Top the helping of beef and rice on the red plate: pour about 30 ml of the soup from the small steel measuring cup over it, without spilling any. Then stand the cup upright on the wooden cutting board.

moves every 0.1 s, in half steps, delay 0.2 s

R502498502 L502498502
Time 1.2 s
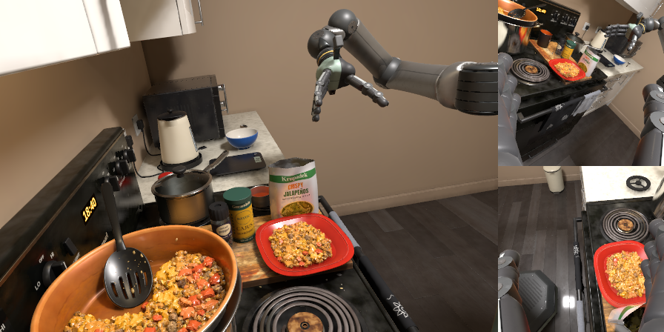C523 R551547432506549413400497492126t500425645i523574647m500574647r477574647e610548521 L624540308422506563557463574126t500576645i523426647m500426647r477426647e758529286

hold
R502498500500500502500
R502500500500498506500
R500500502501496508500
R498502504501496510500
R498502502501494514500
R498504502501494518500
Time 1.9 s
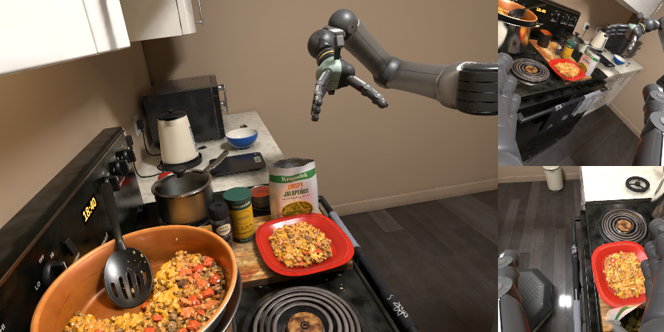C523 R551547432505550414401493490126t500425645i523574647m500574647r477574647e610548521 L624540308422506563557463574126t500576645i523426647m500426647r477426647e758528286

R496506504501492520500e498502500
R494506504504490522500
R492506505504490526500
R492506505504488528500
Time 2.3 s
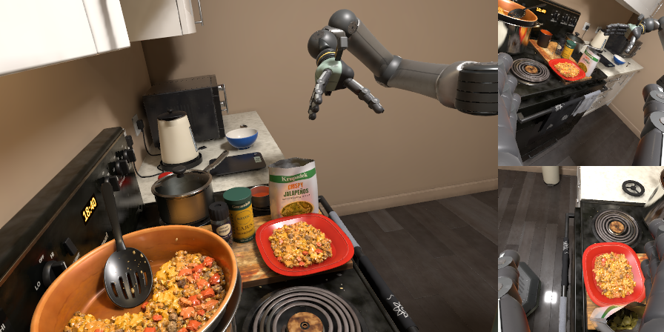C523 R549548433503552415404477483126t500425645i523574647m500574647r477574647e610547521 L625540308422506563557464574126t500576645i523426647m500426647r477426647e758528286

R492506507504486532500e500494500
R490508507507484534500e494496500
R488510507507482536500
R488510507507482538500
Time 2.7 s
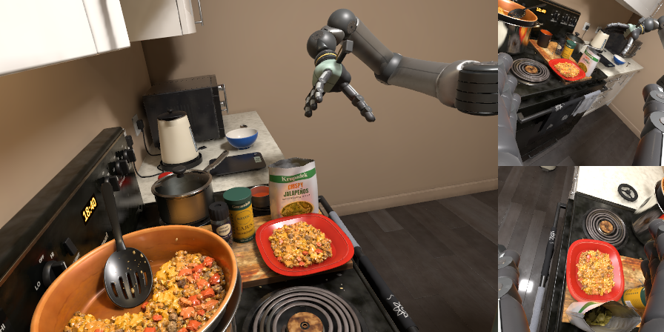C523 R547550434499555416413459474126t500425645i523574647m500574647r477574647e610545521 L625540308422506563557463574126t500576645i523426647m500426647r477426647e758528286

R488510507509480539500e500490502 L504498500
R489510509511478541500e498488500
R487510509511476541500e498488502
R487512511511474543500e500490500
